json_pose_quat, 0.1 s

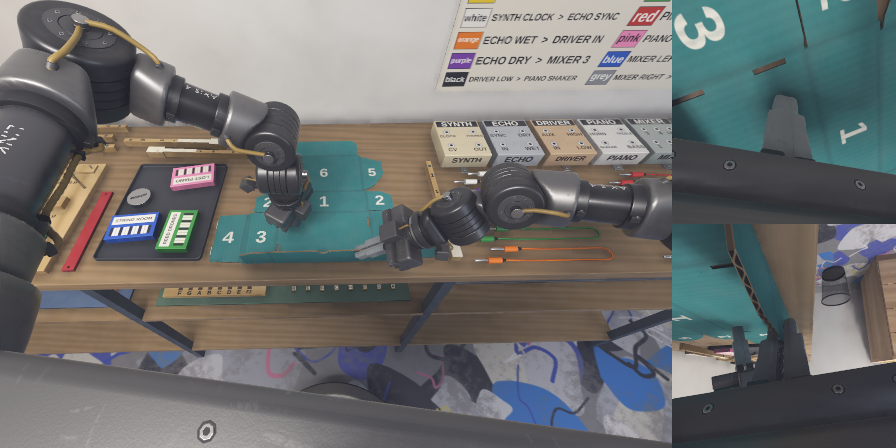R 435 -8 60, -1 72 -70, -98 -14 -14, 3. L 525 155 16, 21 3 -98, 91 -38 19, 0. Base. Head 7 55. Camera 121 8 600, 57 7 -82, 12 -99 0
{"right": {"position": [0.435, -0.008, 0.060], "rotation": [0.300, -0.713, 0.582, 0.249], "gripper": 0.003}, "left": {"position": [0.525, 0.155, 0.016], "rotation": [0.047, 0.826, 0.554, 0.098], "gripper": 0.000}, "base": [0.000, 0.000, 0.000], "head": [0.120, 0.959]}

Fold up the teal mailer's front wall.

{"right": {"position": [0.453, -0.004, 0.058], "rotation": [0.192, -0.673, 0.630, 0.336], "gripper": 0.000}, "left": {"position": [0.525, 0.155, 0.014], "rotation": [0.047, 0.826, 0.554, 0.094]}}
